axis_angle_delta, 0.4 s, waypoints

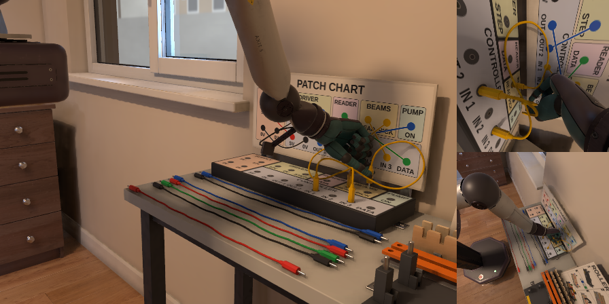R 671 -258 81, 28 -72 -64, 94 34 2, 0, tips 15 36 125, 16 58 126, 7 44 66, -10 42 58, -21 41 53. Base. Camera -98 -701 332, 64 73 -25, 75 -66 1

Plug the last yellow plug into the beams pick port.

position: -0.1 0.2 -1.0; rotation: 0.10 -0.99 0.00 2.8; gripper: 0.0; thumb: 0.0 0.7 -0.2; index: 0.1 -0.7 -0.2; middle: 0.0 0.0 0.0; ring: 0.0 0.0 0.1; little: 0.0 0.0 0.1
base: 0.0 0.0 0.0
